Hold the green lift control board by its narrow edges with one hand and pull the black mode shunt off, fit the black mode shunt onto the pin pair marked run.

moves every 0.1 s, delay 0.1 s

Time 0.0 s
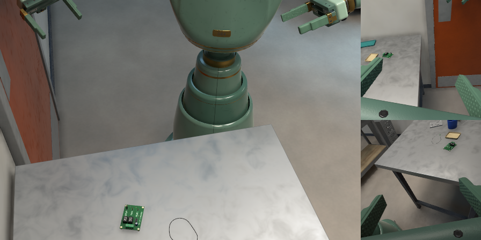C546 R419684516564548440430505429110e406680614 L571672505408529473483533593110e670674570

hold
Re499495502
Re497487506
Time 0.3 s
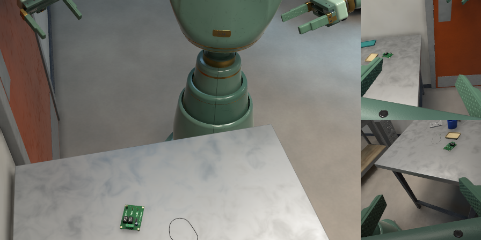C546 R419684516564548440430505429110e405679614 L571672505408530473483533593110e670673570

Re496482508
Re496481507
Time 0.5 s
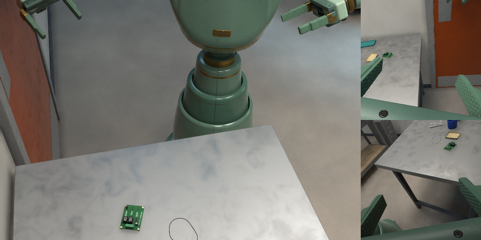C546 R419684516564548440430505429110e405677615 L571672504408529473483533593110e670673570

Re496480505
Re497481505
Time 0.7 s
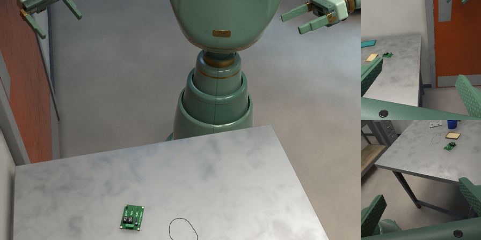C546 R419684516564548440430505429110e403670617 L571672505408529473483533593110e670674570

R501500500e497481503
R501500500500500500460e498483504 L500500500500500500482
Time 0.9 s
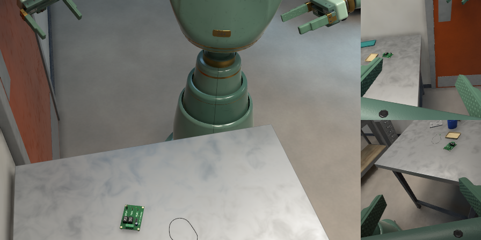C546 R419684516564548440430505429110e403666618 L571672505408529473483533593110e670673570

R505502497499501499460e499494500 L501502498
R510505493499501498460e500505498 L501504494501500499500
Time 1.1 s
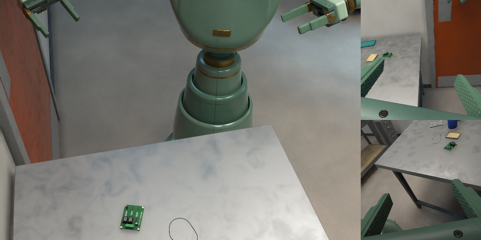C546 R420685515564547439429505430069e403664618 L571672504408529473483533593092e670674570

R519510487497503497460e502516496 L501508489502499499500
R527515480495504495464e502517495 L501511484503499499500
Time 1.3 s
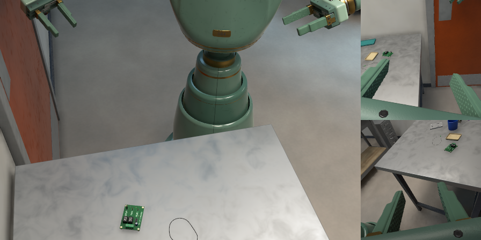C546 R423687512564545437428505431029e403668617 L571674502409531473483532593092e670672568

R534517476493505493500 L502515482503499498500
R537519475492505492500 L503517480503499498500
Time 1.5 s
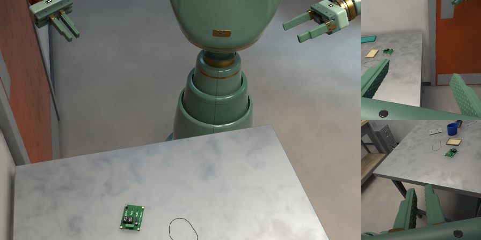C546 R429690509564540435427506432013e403669616 L571676499409532473483530594092e670672566

R539519475492505493500 L502517480503499498500
R539519475493506494500 L501517480504499498500
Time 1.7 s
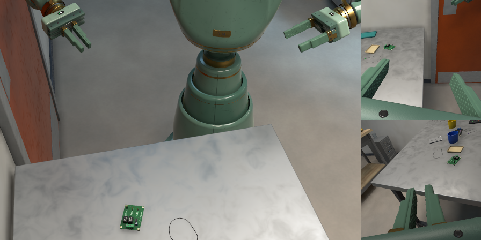C546 R440695501563531429424506435013e403672612 L572681493410534474483528595092e668676562

R539518476494506495500 L501518481504499498500
R539518477495506496500 L501518481503499498500
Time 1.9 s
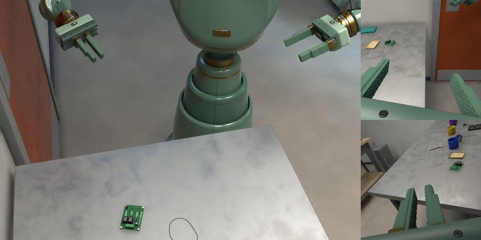C546 R448699496561525425422507438013e402674607 L572685489410536475483525595092e666679558

R537518479496506497500 L501518483503499498500
R535517481497505498500 L500517484503499498500
